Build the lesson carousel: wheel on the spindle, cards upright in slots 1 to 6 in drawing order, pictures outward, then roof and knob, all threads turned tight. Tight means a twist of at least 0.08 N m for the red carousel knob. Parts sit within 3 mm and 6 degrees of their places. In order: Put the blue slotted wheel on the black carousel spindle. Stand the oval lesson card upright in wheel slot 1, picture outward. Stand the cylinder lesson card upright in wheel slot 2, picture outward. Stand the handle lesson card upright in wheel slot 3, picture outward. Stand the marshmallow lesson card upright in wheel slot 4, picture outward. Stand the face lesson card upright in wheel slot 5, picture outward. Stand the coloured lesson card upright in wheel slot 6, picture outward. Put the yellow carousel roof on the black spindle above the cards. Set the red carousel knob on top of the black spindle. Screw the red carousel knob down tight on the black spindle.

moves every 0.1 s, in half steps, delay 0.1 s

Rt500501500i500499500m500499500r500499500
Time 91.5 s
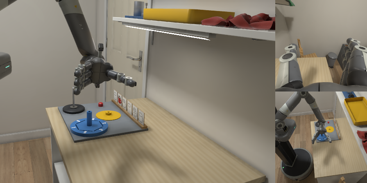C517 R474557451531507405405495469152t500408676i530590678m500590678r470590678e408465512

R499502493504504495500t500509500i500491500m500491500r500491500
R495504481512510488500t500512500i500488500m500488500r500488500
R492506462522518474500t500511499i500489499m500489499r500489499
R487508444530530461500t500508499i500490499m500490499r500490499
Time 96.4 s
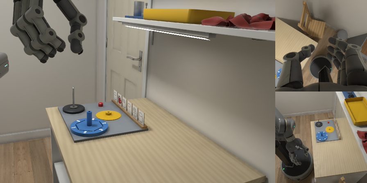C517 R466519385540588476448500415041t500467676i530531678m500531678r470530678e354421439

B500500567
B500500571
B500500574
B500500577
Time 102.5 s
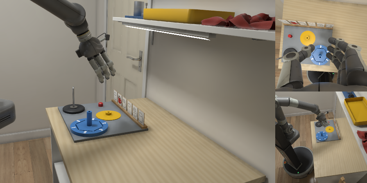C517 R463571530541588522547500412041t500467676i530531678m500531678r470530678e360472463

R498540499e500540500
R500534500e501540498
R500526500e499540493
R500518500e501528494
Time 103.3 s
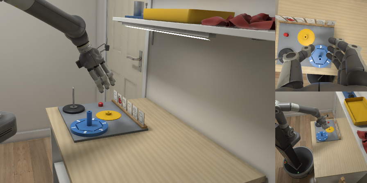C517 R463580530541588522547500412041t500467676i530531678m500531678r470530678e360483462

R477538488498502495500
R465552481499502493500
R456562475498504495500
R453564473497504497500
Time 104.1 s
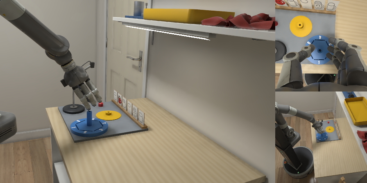C517 R448601522546587519544496410041t500467676i530531678m500531678r470530678e355483458

R494506498500500500500
hold
hold
R500516500t500505500i500497501m500497501r500496500
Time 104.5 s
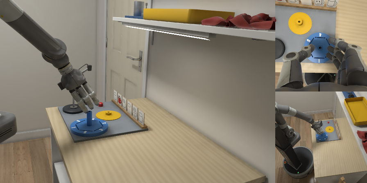C517 R447602521547587519544496410041t500467676i530531678m500531678r470530678e354483458

R500532500t500503499i500499500m500499500r500498499
R500542500t500507498i500497499m500497499r500496499
R501544498t500505500i500495500m500495500r500495500
R501540498
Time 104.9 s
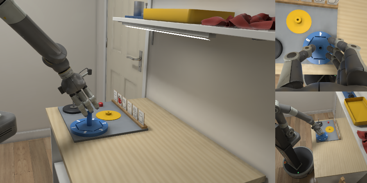C517 R447610521546587519544496410034t500471675i530528677m500528677r470527678e358482467

R500532500t500503501r500496501
R498518499t500504500i500495500m500495500r500495500
Rt500505500i500495500m500495500r500495500
R500500500t500501500i500495500m500495500r500494500
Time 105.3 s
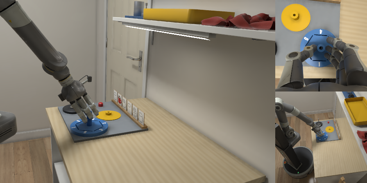C517 R447615521546587519544496410025t500475676i530523678m500523678r470521678e359482472

Rt500499500i500495500m500495500r500495500
Ri500495500m500498500r500495500
Ri500495500m500500499r500494500
Ri500495500r500495500
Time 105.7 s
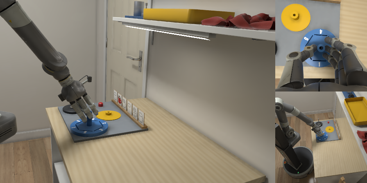C517 R447615521546587519544496410022t500475676i530517678m500520679r470515678e359482472

Ri500495500r500494500
Ri500495500r500494500
Ri500495500m500501501
Ri500495500
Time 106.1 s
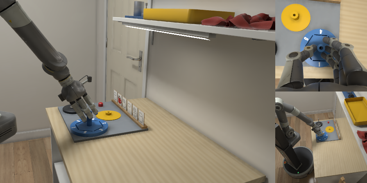C517 R447615521546587519544496410024t500474676i530511678m500521678r470508678e360482472

Rt500504499i500498499m500498500r500498499
Rt500509497i500497498m500495498r500496498
Rt500503500i500498500m500496500r500499500
Rt500501500i500500501m500499500
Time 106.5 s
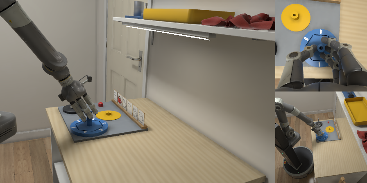C517 R447615521546587519544496410021t500477676i530507678m500521679r470505678e360482472

Rt500505499i500499500m500496499r500499500
Rt500510497i500496498m500493498r500495498
Rt500512495i500495497m500493497
Rt500512496i500495498m500491497r500495498
Rm500490497
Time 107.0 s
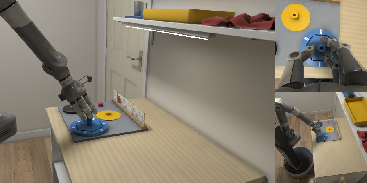C517 R447615521546587519544496410019t500479675i530503676m500522678r470501676e360482472

Rt500509497
Rm500489497
Rt500509497i500499500r500499500
Rm500488496
R500488500e488500497
R498472504
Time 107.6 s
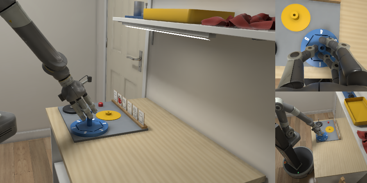C517 R447615521546587519544496410019t500480675i530501675m500522679r470499676e359482472

R493446512
R485428524
R479414534
R476402540
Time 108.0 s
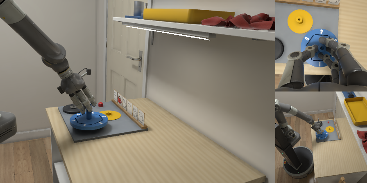C517 R444600526547586519544496410019t500480675i530501675m500522679r470499676e351482462

R469408552
R460422568
R454440583
R449456589
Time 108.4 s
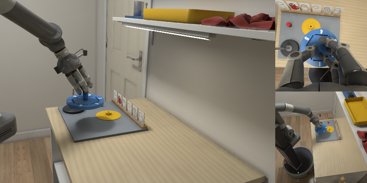C517 R436583540547586519544496410019t500480675i530501675m500522679r470499676e347483457

R448468591
R451476585
R454484578
R455492574
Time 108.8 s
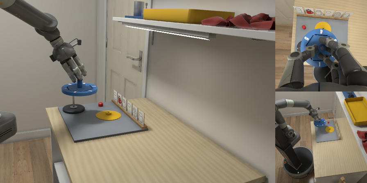C517 R425577559547587518544495410019t500480675i530501675m500522679r470499676e350482465

R459496572
R459496570
R466502555
R479512534
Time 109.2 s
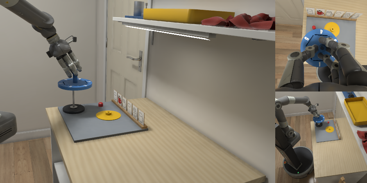C517 R417577573547587518544495410019t500480675i530501675m500522679r470499676e353482475

R490512518
R498504506
hold
hold
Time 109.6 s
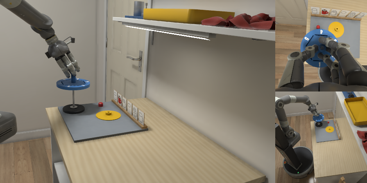C517 R415579577546587519544496410019t500480675i530501675m500522679r470499676e354482477

Rm500487496r500499500
R497502501
R497504503496500498500
R497508503
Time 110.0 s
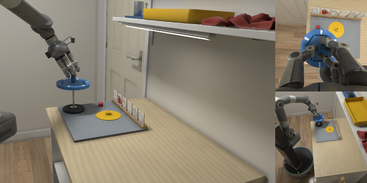C517 R415580577547587518544495410019t500480675i530501675m500522679r470498676e355482478

R497510501
R498508499
R500508500
R500510500
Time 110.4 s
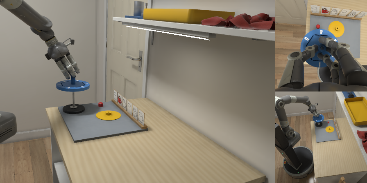C517 R415582577547587517544494410019t500480675i530501675m500522679r470498676e355482479

R501510498
R498506499i500499500m500486495
hold
hold
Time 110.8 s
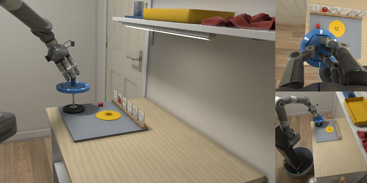C517 R415584577547587517544494410019t500480675i530500675m500522679r470498676e355482480

R500500500
R500508500
R500522500498498499500
R500538500
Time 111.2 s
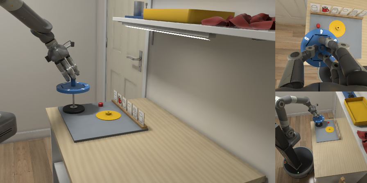C517 R415587577547587517545493411019t500480675i530500675m500522679r470498676e356482481

R500552500501500498500
R499560497501502498500
R498560499
R500560500
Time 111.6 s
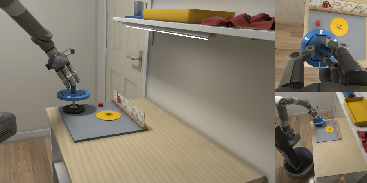C517 R415600577548586516544493410019t500480675i530500675m500522679r470498676e359483488

R500556500
R498540499
R498524499502502501500
R501514498
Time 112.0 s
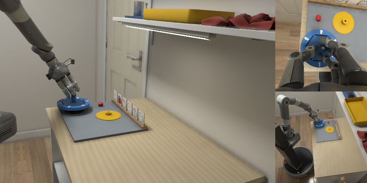C517 R415609577548586517543493410019t500480675i530500675m500522679r470498676e361485494

R501508498
hold
hold
R500500500
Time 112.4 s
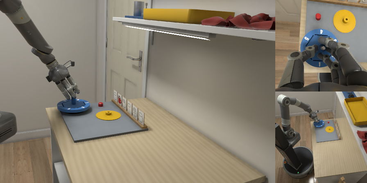C517 R415610577548586517543494410019t500480675i530500675m500522679r470498676e361485495

hold
R500500500t500506498m500489496
Rt500502499m500496499
Rt500499500i500501500m500501500r500501500
Rt500498500i500503500m500502500r500503500
Rt500497500i500504500m500503500r500504500
Rt500496500i500505500m500504500r500505500
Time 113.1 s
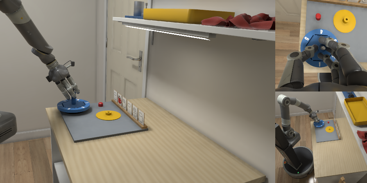C517 R415610577548586517543494410023t500478675i530502675m500524679r470500675e361485495

Rt500488500i500517501m500510499r500516501
Rt500490500i500519502m500506499r500524502
Rt500495500i500520502m500501499r500522502
Rt500500501i500513502m500497500
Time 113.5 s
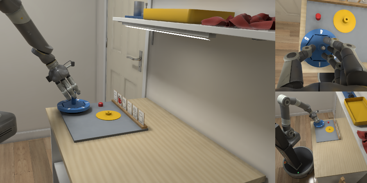C517 R415610577548586517543494410039t500468675i530523677m500530678r470523677e361485495

R500496500r500507501
R500480500
R500458500t500501500m500499500
R500436500
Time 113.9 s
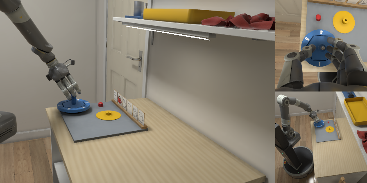C517 R415606577548586517543494410035t500470676i530527678m500528678r470527678e360484491

R504424500500502500500t500505500i500496500m500495500r500496500
R520426498501512503500t500506500r500495500
R544440495502526505500i500495500m500495500r500495500
R576468491506544507500t500506500i500495500m500495500r500495500
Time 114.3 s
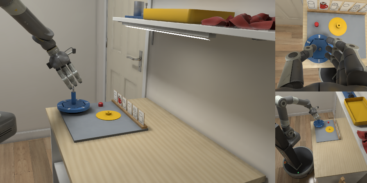C517 R422589576548587512530497405025t500475676i530523678m500523678r470523678e358483485

R601494488508558506500t500505500i500495500m500495500r500495500
R611512489509564504500t500502499i500499500m500499500r500499500
R610520486511564500500t500506498i500498499m500497499r500497499
R608522485510564496500t500503499i500499500m500499500r500499500
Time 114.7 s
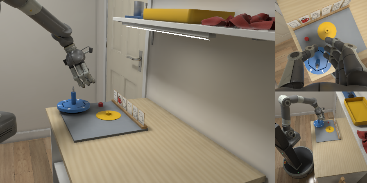C517 R443591573547588497487503401018t500479675i530520678m500520678r470520678e367486498

R603522487509562495500t500506498i500497499m500496499r500497499e539532573
R577520492507546494500t500508497i500495499m500495499r500495499e512528568
R550512495505528493500t500498501i500499500m500499500r500500501e486522557
R536504496505522493500i500501501m500501501r500501501e481520550
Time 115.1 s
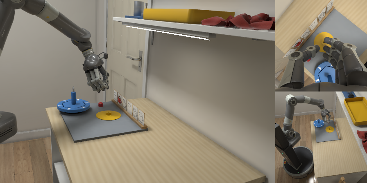C517 R461595570546587485453510412008t500485673i530516677m500516677r470516677e371493513

R536506496504522495500e483522549
R539510495502522494500e488526549
R545510495503524493500e490534559
R562514492506534492500e494554580
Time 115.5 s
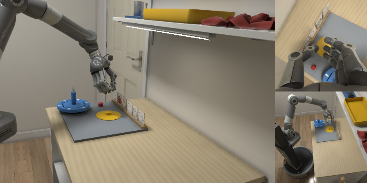C517 R470597568546586479438514423014t500480676i530518678m500518678r470518678e369499525

R577520492507542490500e501576594
R580526501505536489500e514584589
R574528510504526491500e527584575
R560528512503516493500e527572555
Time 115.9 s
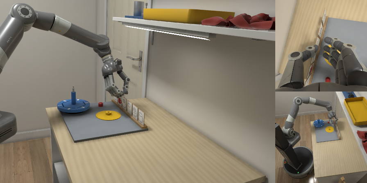C517 R487602568545584469420522443014t500480676i530518678m500518678r470518678e373517544

R543524512e519554536
R523514508e509528519
hold
hold
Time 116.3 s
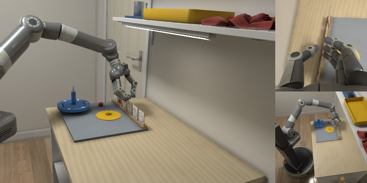C517 R493606570545583468419523446015t500480676i530518678m500518678r470518678e376525549

hold
R499520502t500501500i500499500m500499500r500499500e493516510
R499540502t500504500i500496500m500495500r500496500e491532522
R497546501i500495500r500495500e489536526
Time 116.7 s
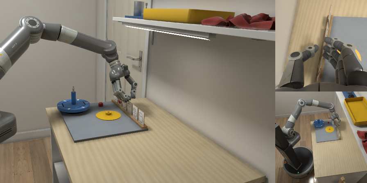C517 R493612570545583469420523445011t500482676i530516678m500515678r470516678e375528551

R499538497t500504500i500495500m500494500r500495500e488532523
R499522497t500504500i500495500m500494500r500495500
Rt500504500i500495500m500494500r500495500
R500500500t500504500i500495500r500494500
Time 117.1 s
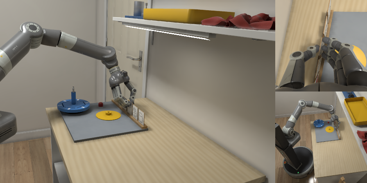C517 R493616570546583469420523445002t500485676i530511678m500510679r470510679e373533555

Rt500501500i500500499m500498499r500499500
Rt500504498i500499499m500497498r500499499
Rt500506497i500499499m500497498r500498498
R500496500
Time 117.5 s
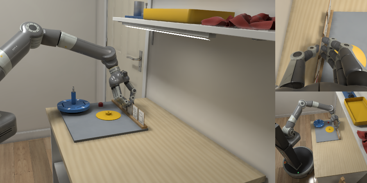C517 R493616570545583469420523445001t500486676i530510678m500510678r470510678e373533555

R500478500t500506498i500497500m500495499r500497499e493500501
R498458499i500497499m500495498e486500503
R482448490500502500500e471494503
R463446480501504503500e458480497
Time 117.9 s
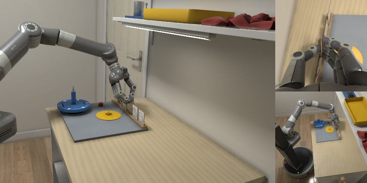C517 R490607569545584469419523446000t500487675i530509678m500509678r470509678e369532555

R431452468499504506500
R409460459498504510500
R394472459496506509500e415468481
R387482465496508509500e409482485
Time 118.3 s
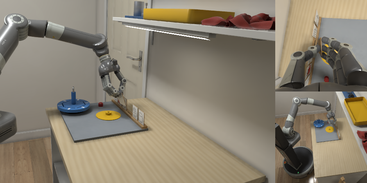C517 R472599561540586468417519448000t500487675i530509678m500509678r470509678e353523551

R384490472495506511500e414480478
R384492472495506511500e412494482
R384494472495508511500e413500480
R381496473495508511500e414506478
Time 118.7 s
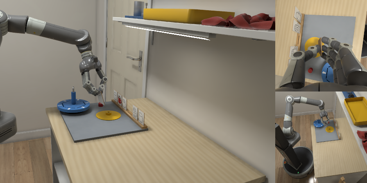C517 R446597556533588465414513451000t500487675i530509678m500509678r470509678e332520546

R384496470495508511500e412510476
R383496474495508511500e419502466
R382496482495506511500e424504463
R383496494495506511500e425522472
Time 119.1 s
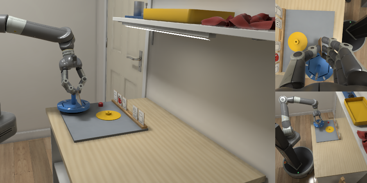C517 R420596550525589462411506454000t500487675i530509678m500509678r470509678e312521538

R386498517495508511500
R393500542495508513500
R420502570495508513500
R453508589495508513500e522532544
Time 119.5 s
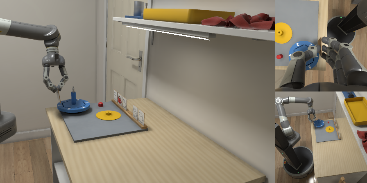C517 R396596562516590459409497459000t500487675i530509678m500509678r470509678e303525535

R504520578495508513500e552538566
R543532553496508514500e574526566
R543532527e558516547
R524528510500502504500
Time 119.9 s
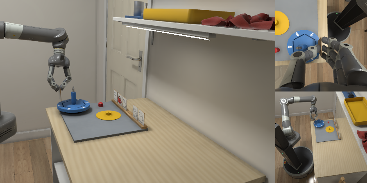C517 R402602572507589456408489464000t500487675i530509678m500509678r470509678e314531547

R506516502
R504506502
hold
hold
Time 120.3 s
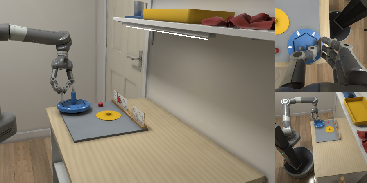C517 R402603572507589456408489463000t500487675i530509678m500509678r470509678e315532548

R504508502503502503500
R507512503503504508500
R508508501501502507500
hold
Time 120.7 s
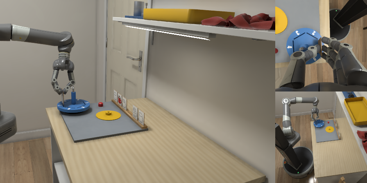C517 R403605573502590457407486465000t500487675i530509678m500509678r470509678e319532550

hold
R500500500
hold
R498500499
hold
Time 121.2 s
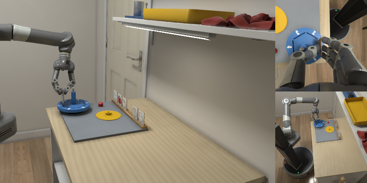C517 R403605572502590457408486465000t500487675i530509678m500509678r470509678e318532549

hold
R500500500
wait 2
R500502500
R500508500
R501510498498502499500
